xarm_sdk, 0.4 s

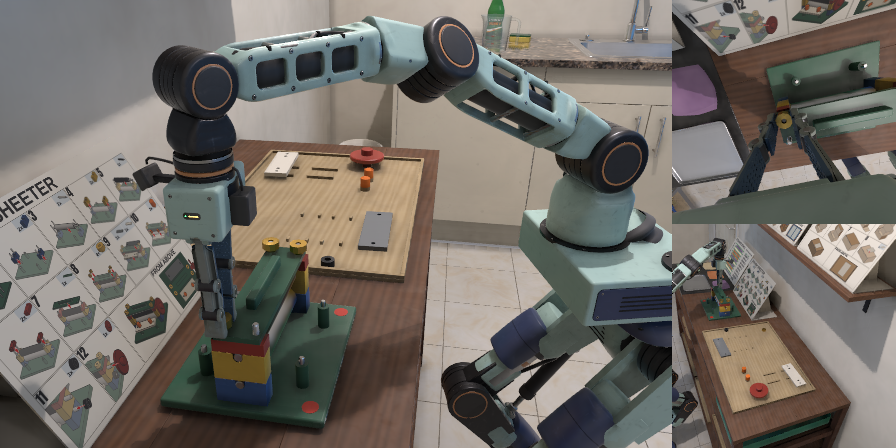R 637 265 145, 1 0 -100, -25 -97 0, 24. Base. Camera 552 863 548, -9 -90 -44, -100 10 -1
arm.set_servo_cartesian([637.4, 264.6, 144.7, -179.8, -0.3, -14.3])
arm.set_gripper_position(147)
base.move(0.0, 0.0, 0.0)

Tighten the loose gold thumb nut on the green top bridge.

arm.set_servo_cartesian([637.5, 265.5, 144.7, -179.3, 0.2, -67.1])
arm.set_gripper_position(76)
